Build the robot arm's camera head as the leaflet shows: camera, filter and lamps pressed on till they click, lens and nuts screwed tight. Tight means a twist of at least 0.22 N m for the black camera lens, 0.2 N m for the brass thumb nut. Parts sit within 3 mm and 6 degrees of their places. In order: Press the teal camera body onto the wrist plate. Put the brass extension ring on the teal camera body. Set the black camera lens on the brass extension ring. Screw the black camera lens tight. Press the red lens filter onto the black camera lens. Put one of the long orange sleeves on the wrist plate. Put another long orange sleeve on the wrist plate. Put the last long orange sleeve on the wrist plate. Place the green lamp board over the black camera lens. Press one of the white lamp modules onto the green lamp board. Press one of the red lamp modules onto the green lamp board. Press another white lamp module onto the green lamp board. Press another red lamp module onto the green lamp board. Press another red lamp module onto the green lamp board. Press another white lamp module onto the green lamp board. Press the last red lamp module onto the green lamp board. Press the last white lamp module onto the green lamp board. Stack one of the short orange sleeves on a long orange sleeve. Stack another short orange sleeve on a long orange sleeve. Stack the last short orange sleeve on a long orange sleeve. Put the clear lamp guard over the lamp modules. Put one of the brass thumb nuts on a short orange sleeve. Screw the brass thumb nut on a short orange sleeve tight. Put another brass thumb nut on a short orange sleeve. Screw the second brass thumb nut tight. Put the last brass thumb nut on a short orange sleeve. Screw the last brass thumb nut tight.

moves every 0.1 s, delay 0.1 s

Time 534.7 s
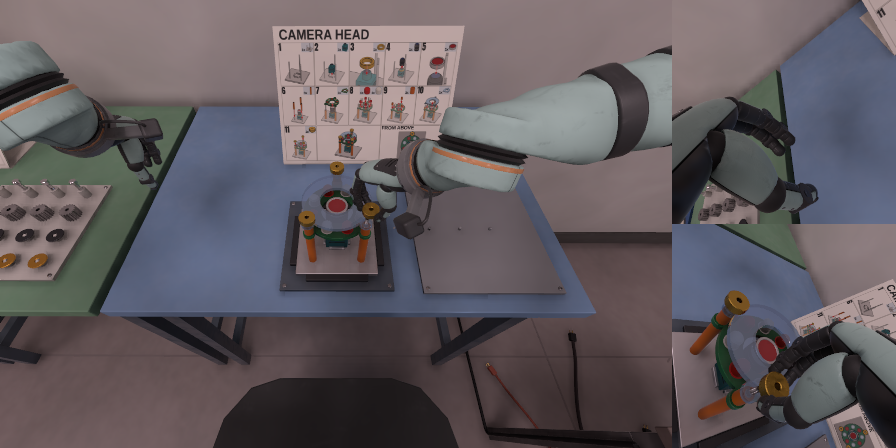C555 R514588316500600501436499577019t514524604i520556605m504556605e599518291 L430580328500600500535500406039t513487605i520435605m505435606e383511260 E500548

hold
hold
hold
hold
R500499500
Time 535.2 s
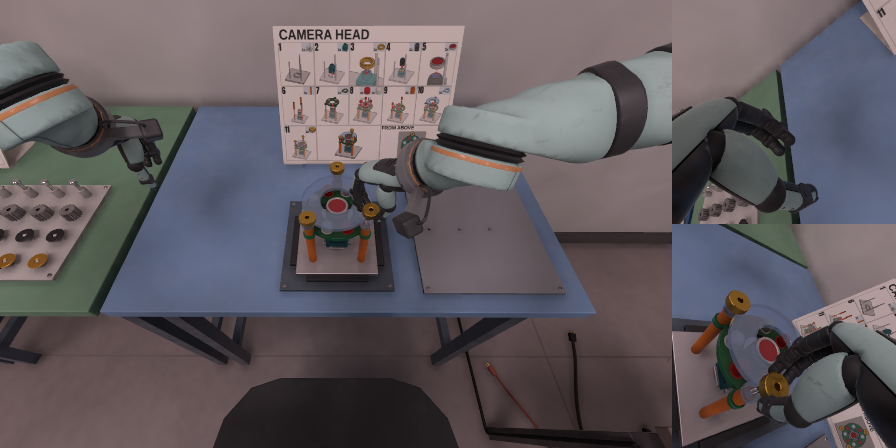C555 R514588316500600500436500577019t513524605i520556605m505556605e599518291 L430580328500600500535500406039t513487605i520435605m505435606e383511260 E500548

hold
hold
hold
R499500497
R498502497
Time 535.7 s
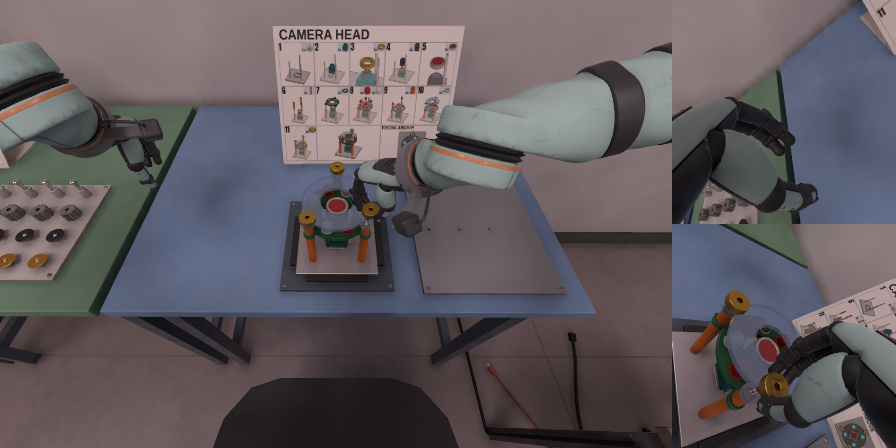C555 R514589316500600500436500577019t513524605i520556605m505556605e599518291 L430580328500600500535500406039t513487605i520435605m505435606e383511260 E500548

R498503498
R499504499
R500504499
R501503498500500501500
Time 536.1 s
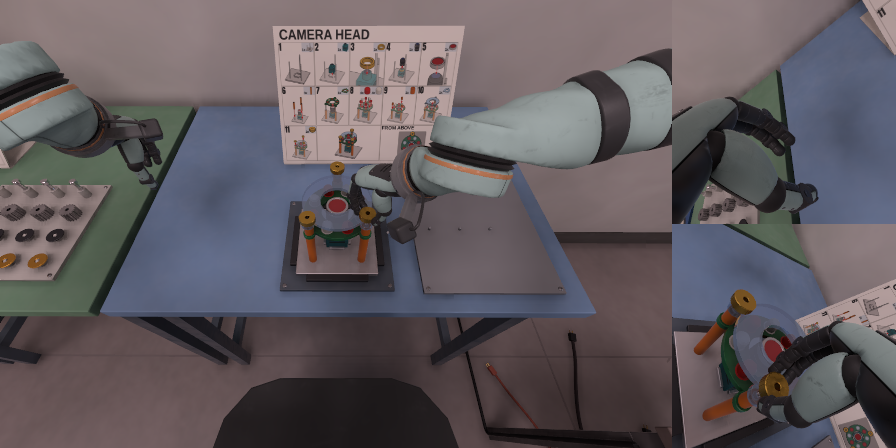C555 R513591316500600500436500577019t513524605i520556605m505556605e598519293 L430580328500600500535500406039t513487605i520435605m505435606e383511260 E500548

R501502498
hold
hold
hold
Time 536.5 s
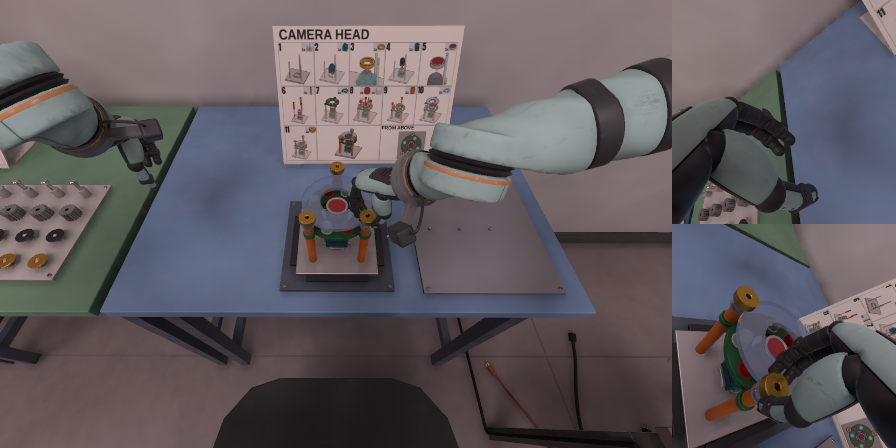C555 R513592316499600500436500577019t513524605i520556605m505556605e598521293 L430580328500600500535500406039t513487605i520435605m505435606e383511260 E500548

R500499499
R500499499500503500500
R500499499500522500500
R500500500500541499500
R499499500500550500500
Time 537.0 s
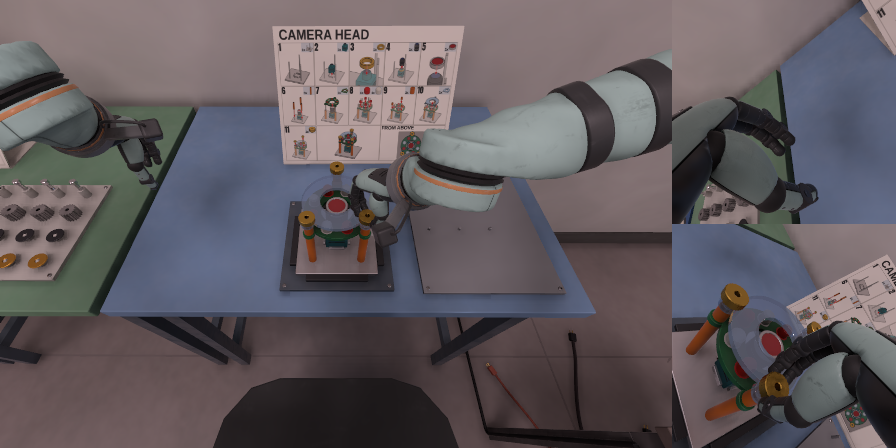C555 R513592316499600500455500589019t512524605i520555605m506556605e595520295 L430580328500600500535501406039t513487605i520435605m505435606e383511261 E500548

R499499500500552500500
R500499500500552499500
R500499500500552499500t503511497
R500500500501552499500
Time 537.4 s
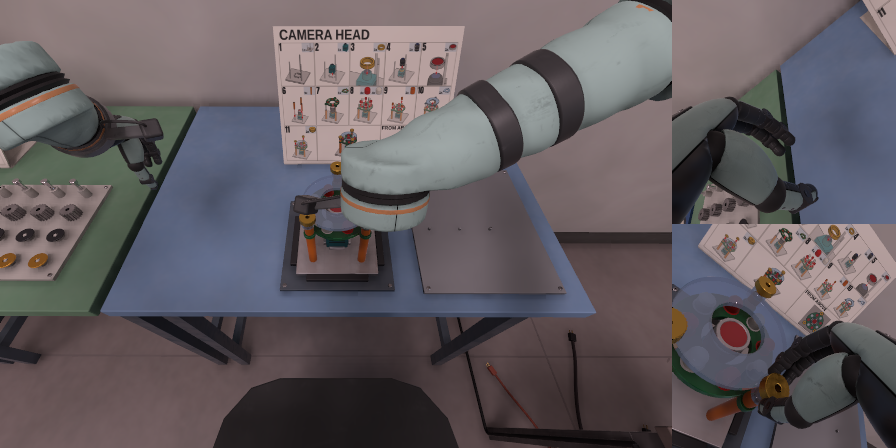C555 R513592316499600499530501595019t511523605i520555605m506556605e576517301 L430580328500600500535500406039t513487605i520435605m505435606e383511261 E500548

R500499499501552499500
R501499499500552499500t504512497
R501500500500551500500
R501499500500552500500e485519507
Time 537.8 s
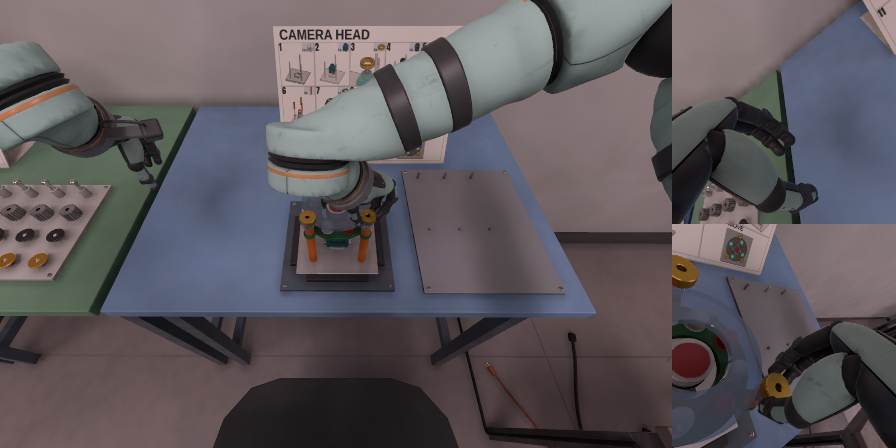C555 R513592316500600500589500546019t511524604i520555605m506556605e560518304 L430580328500600500535500406039t513487605i520435605m505435606e384511261 E500548

R501499500500552500500
R501500500500551500500
R501500500500551500500t504510497
R502500499500552500500m499494497e512532508
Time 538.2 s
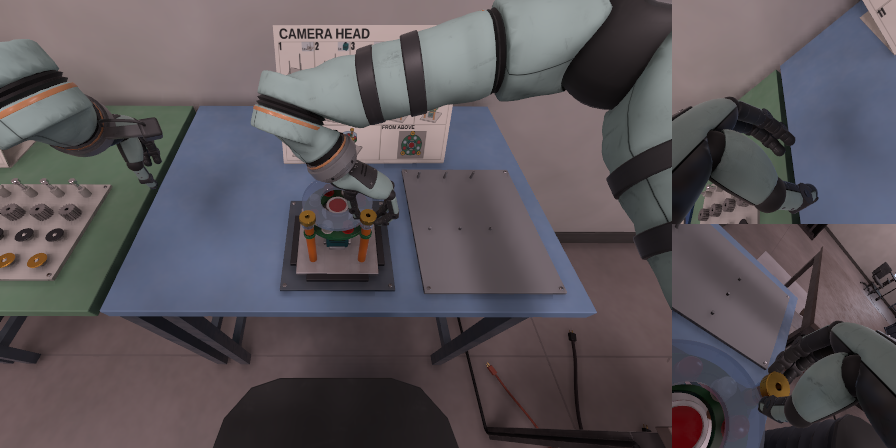C555 R513592316500600500595500470019t512525604i520556605m505557605e557526306 L430580328500600500535500406039t513487605i520435605m505435606e383511260 E500548

R502500499500548500500t503507498i499496498m499495498
R502500500499530500500t500502500i500498500m500499500
R502499499499511500500t499500500i500501500m501501501
R501499499t499499500m501502500
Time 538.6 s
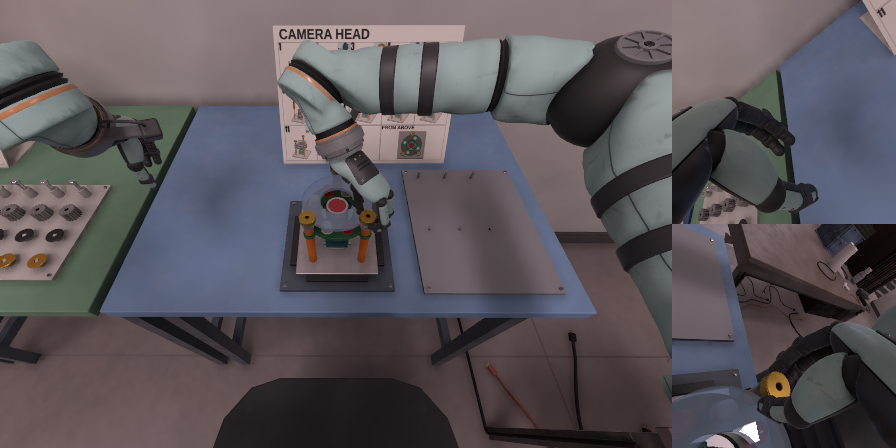C555 R513592316501600500565499424020t512524605i520556605m505557605e562538309 L430580328500600500535500406039t513487605i520435605m505435606e383511260 E500548

Rt500499500i500502500m500502500
Rt500498500i500503500m500503500
Rt500494500i500506500m500506500
Rt500494500
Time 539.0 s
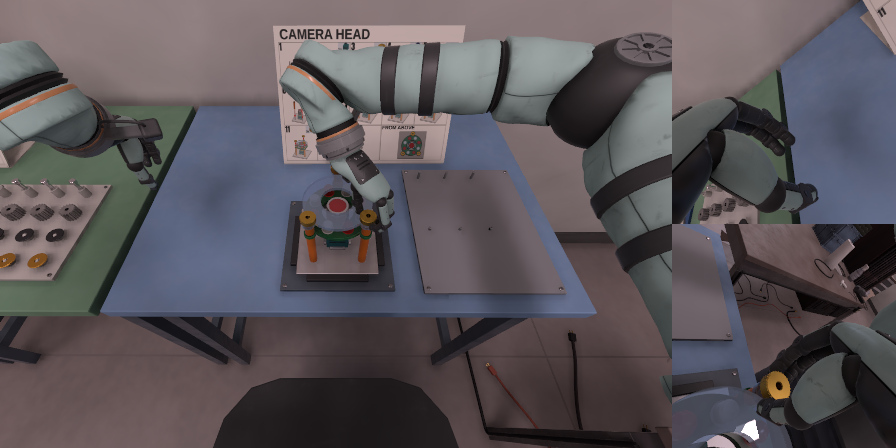C555 R513592316501600499564499423025t512522605i520559606m505560605e563538309 L430580328500600500535500406039t513487605i520435605m505435606e383511260 E500548

Ri500503500m500502500
Rt501497500
hold
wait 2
R501499499501482501500
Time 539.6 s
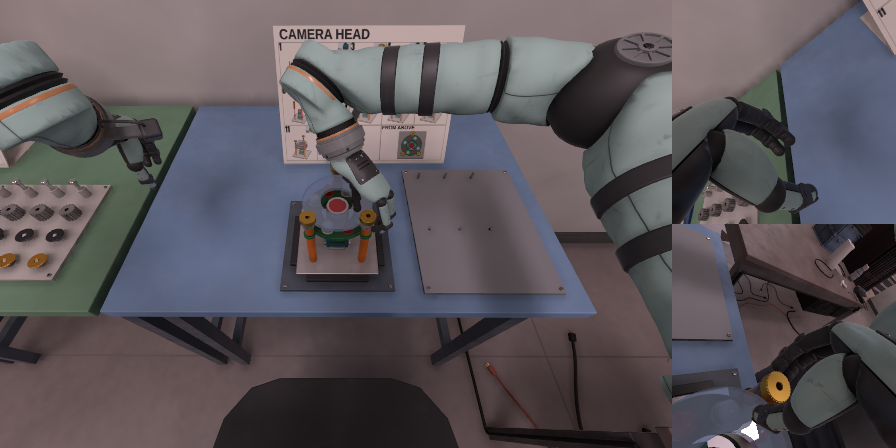C555 R513592316501600499564499423034t513516605i520563606m505563605e563538309 L430580328500600500535500406039t513487605i520435605m505435606e383511260 E500548

R501499498501464501500
R501498498500458500500
R501497498500457500500e489479495
R501497498500457500500
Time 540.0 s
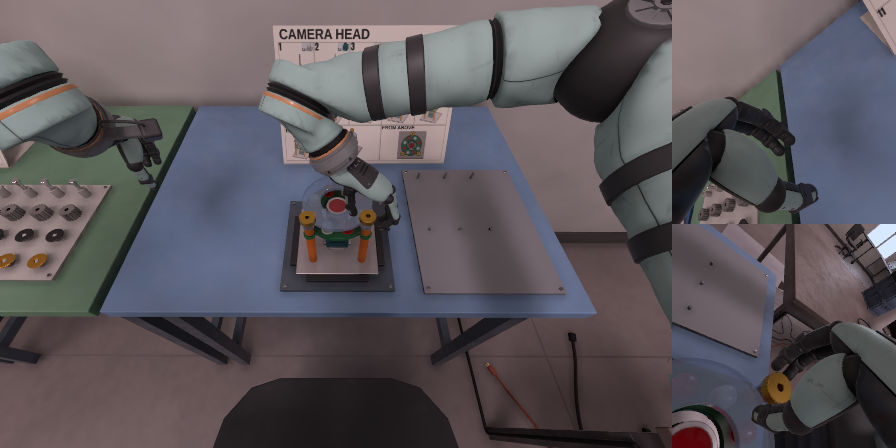C555 R513592316500600500594500465035t513516605i520563606m505563605e558530307 L430580328500600500535500406039t513487605i520435605m505435606e383511260 E500548

R502498499500457500500
R502498499501458500500
R501498499501458501500
R501498499500458501500e514490496
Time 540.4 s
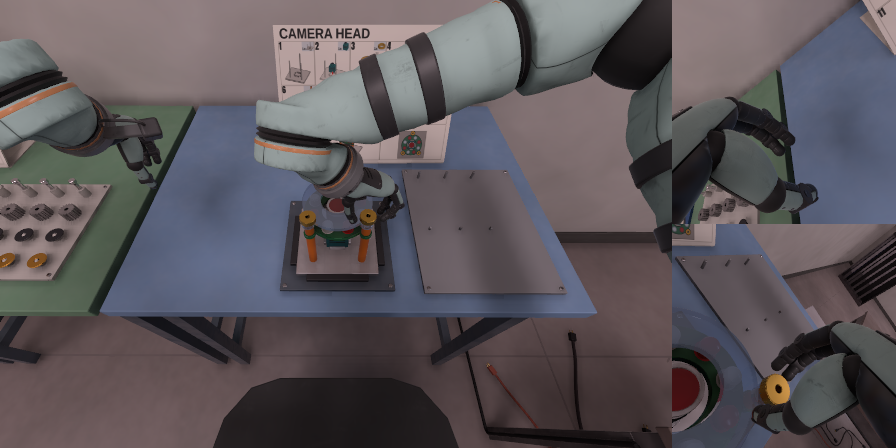C555 R514592316500600500595500530035t513516605i520563606m505563605e558521305 L430580328500600500535500406039t513487605i520435605m505435606e383511260 E500548

R501498498500458500500
R501498499500458500500
R501499499500458500500
R502499499500458501500e534500495
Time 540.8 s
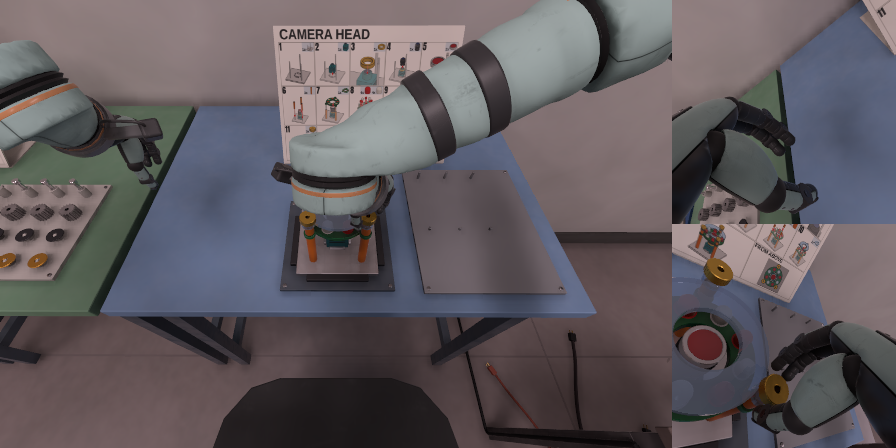C555 R513592316500600500557500582035t513516605i520563606m505563605e565516303 L430580328500600500535500406039t513487605i520435605m505435606e383511260 E500548

R502498499500458501500
R502498499500458500500
R501498499500458500500
R501498499499458501500
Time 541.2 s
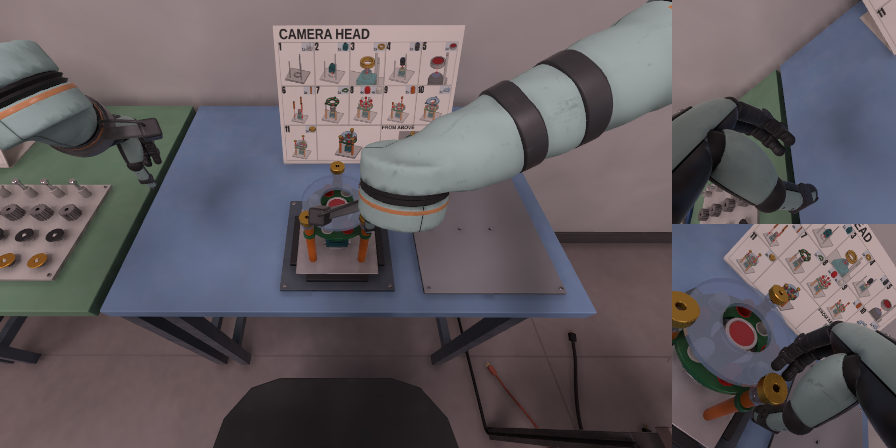C555 R513592316501600500495500600035t513516605i520563606m505563605e580516300 L430580328500600500535500406039t513487605i520435605m505435606e383511260 E500548

R502498499499461501500
R502499500500476501500
R501499500500492501500
hold
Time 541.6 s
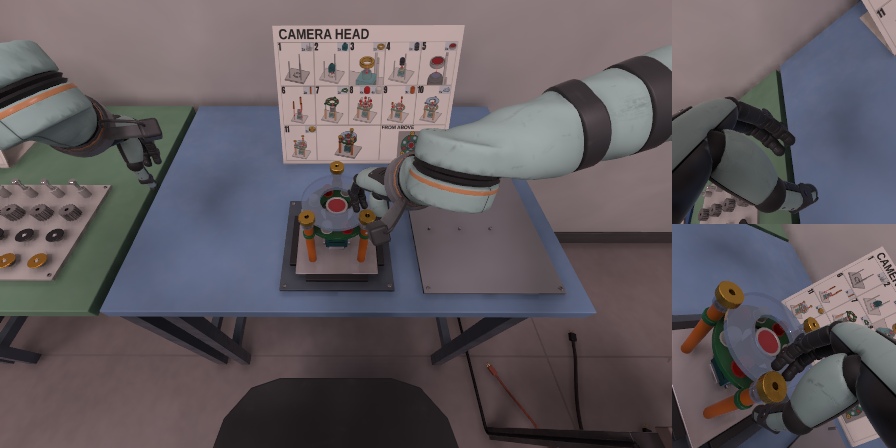C555 R514592316501600500451500587035t513516605i520563606m505563605e594520295 L430580328500600500535500406039t513487605i520435605m505435606e383511260 E500548

Rt500503500i500496500m500497500
Rt500506500i500494500m500495500
Ri500494500m500495500
Rt500505500i500494500m500495500
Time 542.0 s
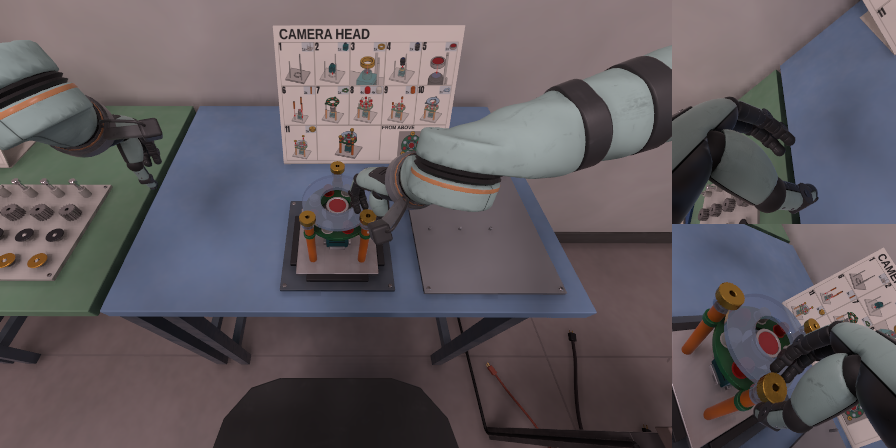C555 R514592316500600500451501587027t513519605i520559606m505560605e595520295 L430580328500600500535500406039t513487605i520435605m505435606e383511260 E500548

Rt500505500i500494500m500495500
Ri499499500m500495500
Rt500499500m500495500
Rt500503499i499495499m500499499
Rt500508498i499493499m500498499
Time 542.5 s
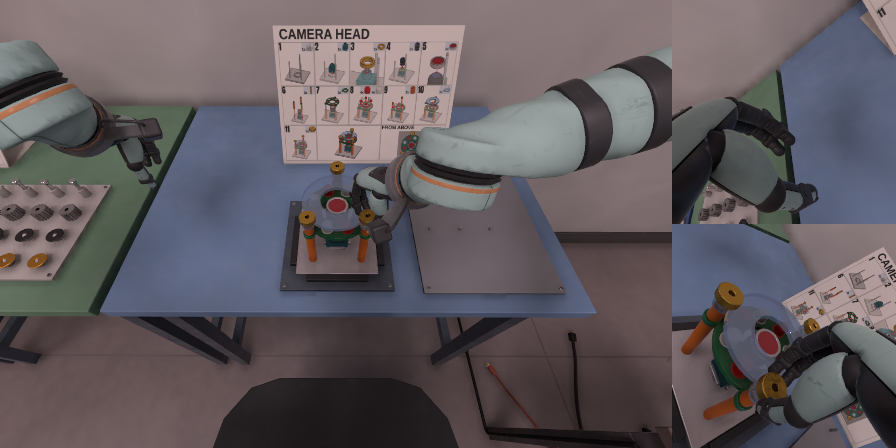C555 R514592316500600500451501587022t513521605i520556606m505554606e595520295 L430580328500600500535500406039t513487605i520435605m505435606e383511260 E500548

Rt501510497i500493498m500497498
R501499498500503500500t501509498
R501499499500521500500
R501499499500540500500
R500499499500548500500t501510498i498493499m500496499
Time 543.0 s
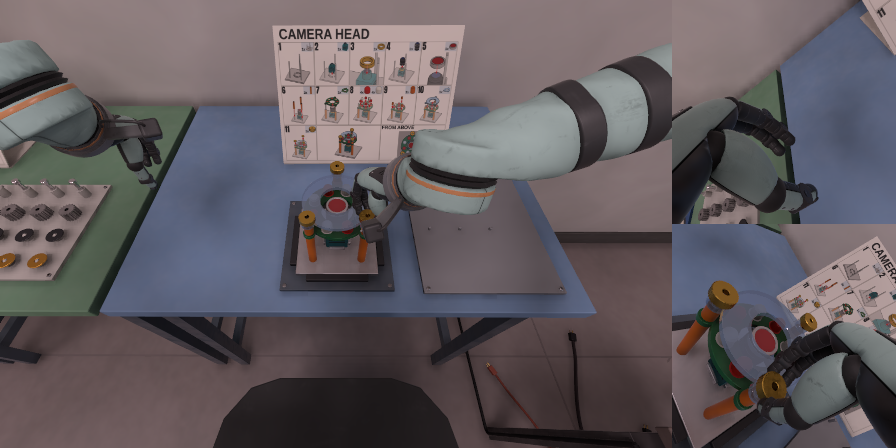C555 R514592316500600499463501593019t512523604i521555606m506554605e592519296 L430580328500600500535500406039t513487605i520435605m505435606e383511260 E500548

R499499499500550500500t502511497i498493498
R500499499500551499500t503512497
R501499499500551499500
R500499499500550499500
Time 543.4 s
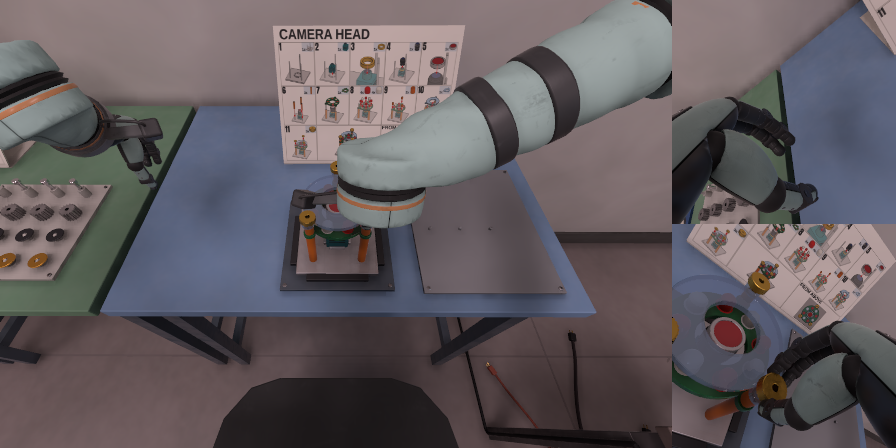C555 R514592316499600499536501593019t511522604i521554605m506554605e573516302 L430580328500600500535500406039t513487605i520435605m505435606e383511261 E500548

R500499499500550499500
R501499499501550500500e478515507
R501499499501550500500
R501499500500550500500
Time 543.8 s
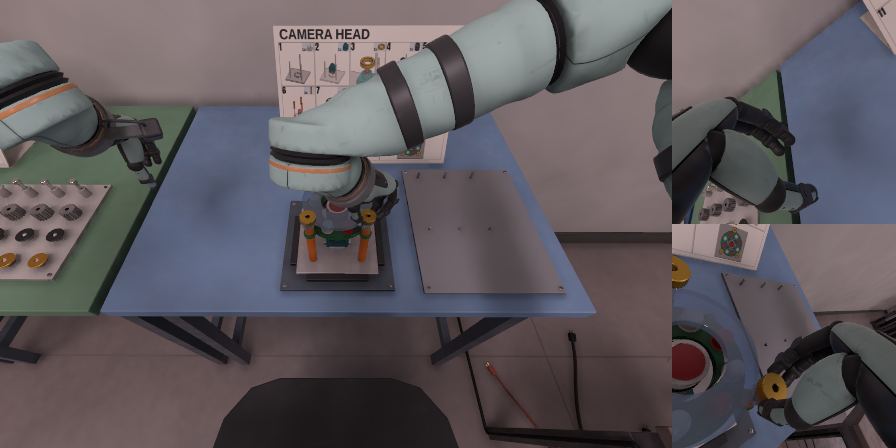C555 R514592316499600500590501543019t511522604i520554605m506554605e561520304 L430580328500600500535501406039t513487605i520435605m505435606e384511261 E500548

R501499500500551500500
R501499500500551500500
R501499500500550500500t505512497m499495498e509528507
R501499500500550500500
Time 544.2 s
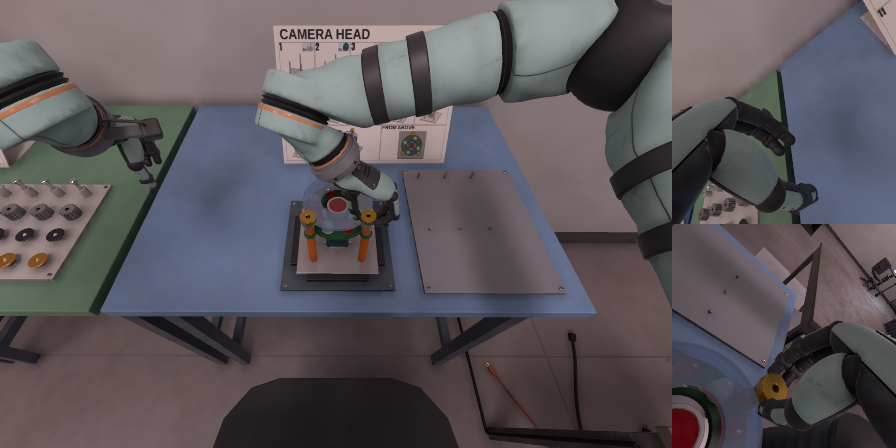C555 R514592316499600500595501468019t511522604i520554605m506554605e559528307 L430580328500600500535500406039t513487605i520435605m505435606e384511261 E500548

R502499500500550500500
R502499500500550500500
R502499500500551500500e527548500
R502500499500551500500
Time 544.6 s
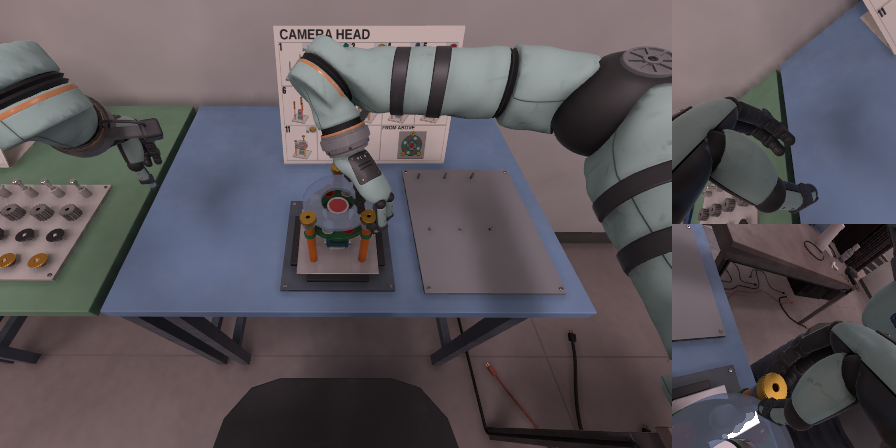C555 R514592316500600501547501412019t512523604i520554605m505554605e567543309 L430580328500600500535500406039t513487605i520435605m505435606e384511260 E500548

R502500499500551500500
R502499499499550501500
R503499499499550501500e521551483
R503499499500551500500
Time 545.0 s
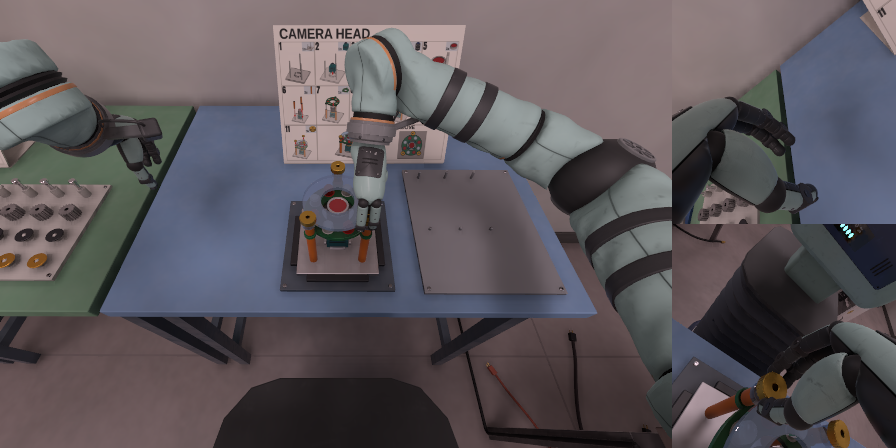C555 R513592316501600501474501404019t512523604i520555605m505554605e578565306 L430580328500600500535500406039t513487605i520435605m505435606e383511260 E500548

R502500499500551500500
R502500499500551501500e510542478
R503499499500547501500t504509498i499494499m500497499
R503499499499530501500t501503500i500498500m500499500
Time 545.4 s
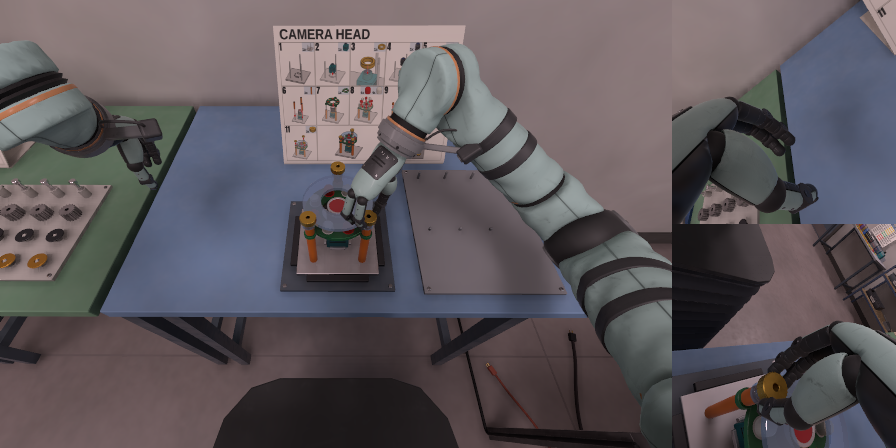C555 R513592316501600501414501449019t512523604i520555605m505554605e585585297 L430580328500600500535500406039t513487605i520435605m505435606e383511260 E500548

R502499498t500499500i500501500m500501500
Rt500498500
Rt501498500i500502500m500501500
Rt501497500i500502500m500502500
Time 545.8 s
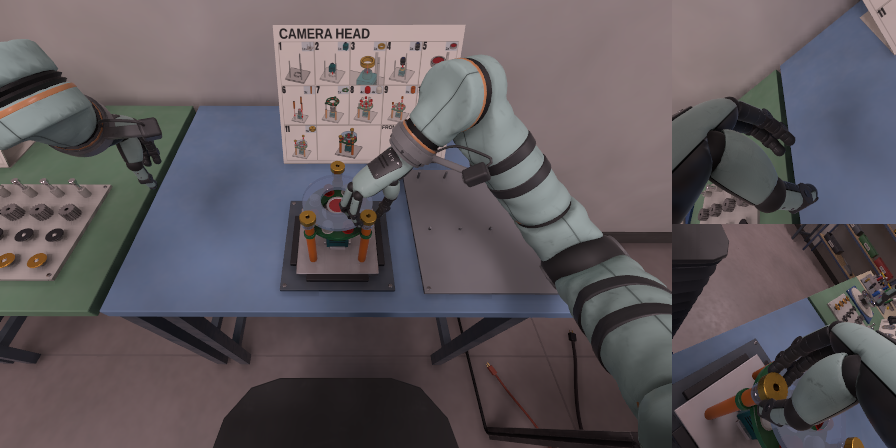C555 R514592316500600500404500473022t511521605i521556606m504556605e586590294 L430580328500600500535500406039t513487605i520435605m505435606e383511260 E500548

Rt500495500i500506500m500506500
R501499499t500495500m501507500
Rm501505500
Rt501499500i499501500m501502500
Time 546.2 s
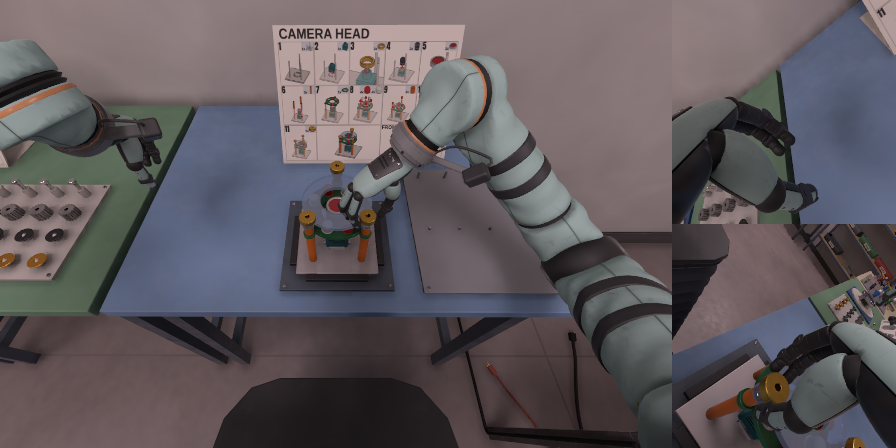C555 R514592316500600500404500473031t512517604i521561606m505561605e585590294 L430580328500600500535500406039t513487605i520435605m505435606e383511260 E500548

hold
hold
R501499499500479500500
R500499499501458500500
R500498500501451500500e490463522
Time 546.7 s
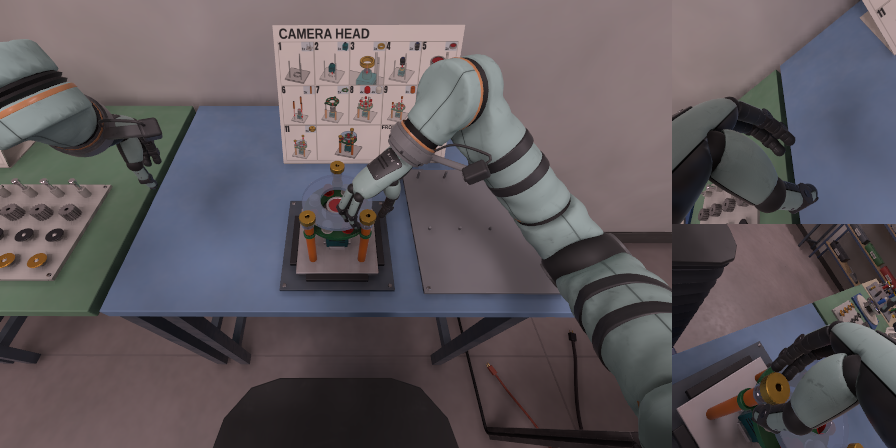C555 R514592316501600500408501461034t512516604i520562606m506563605e585587295 L430579328500600500535501406039t513487605i520435605m505435606e383511260 E500548

R500498499500450500500
R500498499500451500500
R501497499500451500500
R501497498500450500500
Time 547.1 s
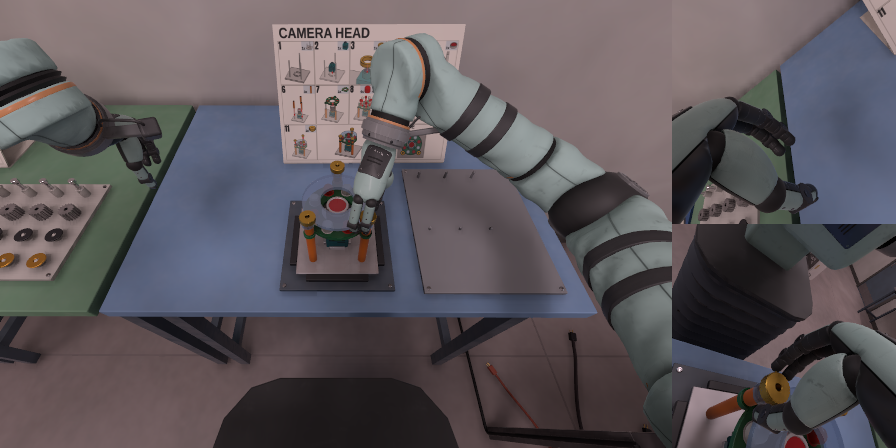C555 R514592316501600500460501408034t512516604i520562606m506563605e580569304 L430579328500600500535500406039t513487605i520435605m505435606e383511260 E500548

R500498498500450501500
R500498499500451501500
R501498499501451501500e472457502
R501498499501450500500
